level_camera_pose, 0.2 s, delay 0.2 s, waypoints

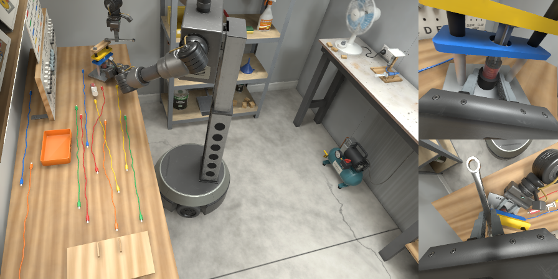R -420 988 1664, -1 100 1, 12 1 -99, 13. L -497 1163 1604, -74 33 58, 62 0 79, 40. Base. Camera 2050, 9 73 68, 99 -12 0
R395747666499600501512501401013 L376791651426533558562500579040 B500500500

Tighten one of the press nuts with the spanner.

R395747661499600500476500403007 L375793651426534558562500578025 B500500499
